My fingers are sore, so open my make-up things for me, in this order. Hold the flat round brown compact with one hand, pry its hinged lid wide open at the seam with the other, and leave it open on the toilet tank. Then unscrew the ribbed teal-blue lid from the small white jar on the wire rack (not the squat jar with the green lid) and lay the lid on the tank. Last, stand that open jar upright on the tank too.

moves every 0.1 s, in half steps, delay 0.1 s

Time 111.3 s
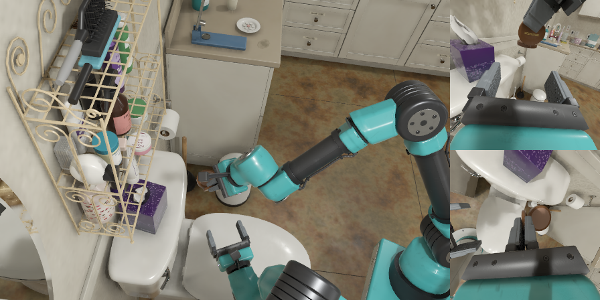C553 R507760409448584516462461584005 L517773380463489592593502538082

R440554564502488501500 L422428490490460522500
R442552564502488501500 L420418493492456521500
R442552562501488502500 L426412489496456520500
R440554562500488500500 L429408486497454518500
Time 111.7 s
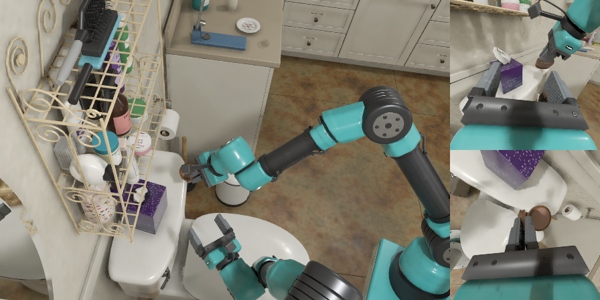C553 R496770422447584512456460580005 L502759378441486580578517560082

R440552562502490499500 L435404486498454515491
R439554560502490501500 L443402484500454513491
R436552551502490501500 L449398484503454510491
R437546534501494502500 L454396487506454506492
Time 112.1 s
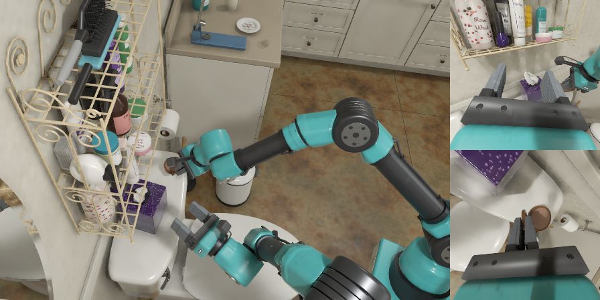C553 R483782436446584508449460576005 L489738375420479557552525582060

R436542517500496500500 L459392488507454504500
R439538504 L465390490509454501500
R440534495 L472394496511456496500
R439536493 L475390501515456495500
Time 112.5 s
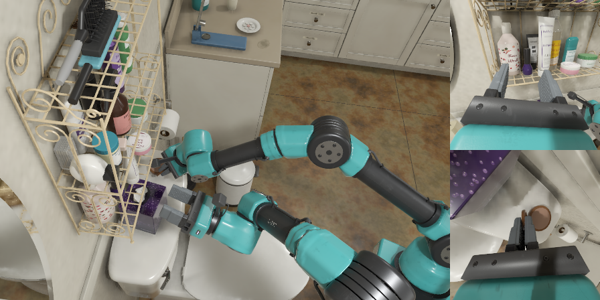C553 R470791439446584506447460575005 L480715373407475526521521596056

R454528493 L478390505517458493500
R478512496 L483394512516460491500
R496500499 L486398517517462488500
L486402521519462486500
